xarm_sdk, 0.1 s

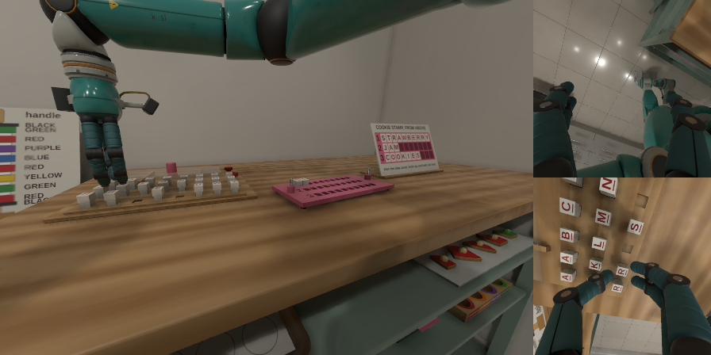R 566 -98 66, 0 0 -100, -99 16 0, 24, tips 0 -21 145, 12 19 146, -12 20 146. L 289 332 258, 0 0 -100, 0 -100 0, 126, tips 0 75 145, 12 -74 147, -12 -74 147. Base. Head -46 14. Camera 163 -67 135, 68 -70 -24, -72 -70 0
right.set_servo_cartesian([566.1, -97.8, 65.7, 179.9, 0.0, -99.4])
right.set_gripper_position(160)
right.move_thumb(0.0, -21.1, 145.4)
right.move_index(11.5, 19.3, 146.1)
right.move_middle(-11.5, 20.2, 146.4)
left.set_servo_cartesian([288.7, 331.9, 257.6, -180.0, 0.0, 0.1])
left.set_gripper_position(850)
left.move_thumb(0.0, 75.1, 145.4)
left.move_index(11.5, -74.1, 146.5)
left.move_middle(-11.5, -74.1, 146.5)
base.move(0.0, 0.0, 0.0)
head.move(-45.8, 14.0)

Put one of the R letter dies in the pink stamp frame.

right.set_servo_cartesian([567.8, -94.2, 57.7, 180.0, 0.1, -99.3])
right.set_gripper_position(159)
right.move_index(11.5, 18.7, 146.1)
right.move_middle(-11.5, 19.4, 146.3)
left.set_servo_cartesian([288.6, 331.6, 257.8, -180.0, 0.0, 0.1])
